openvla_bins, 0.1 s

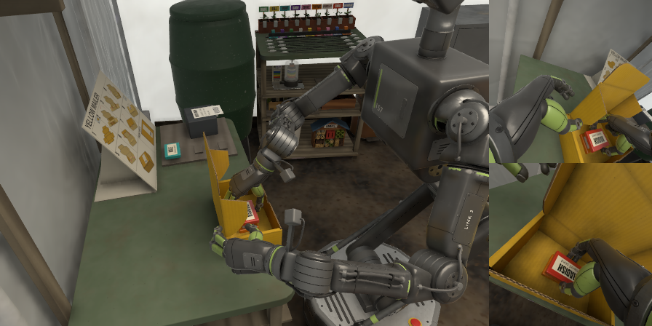R 4 131 968, 4 81 59, -97 17 -17, 50, tips 15 15 124, 24 79 125, 6 79 125, -10 42 56, -22 41 51. L -22 152 785, -21 -23 95, 97 -16 17, 50, tips 15 -14 125, 24 -79 125, 7 -79 125, -10 -40 66, -21 -39 60. Base. Camera 1504, -3 -81 -59

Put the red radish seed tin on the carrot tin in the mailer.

128 131 130 128 128 128 93 128 128 128 128 128 128 128 128 128 128 128 128 128 128 128 128 128 128 128 128 128 133 128 128 128 128 128 128 128 128 128 128 128 128 128 128 128 128 128 128
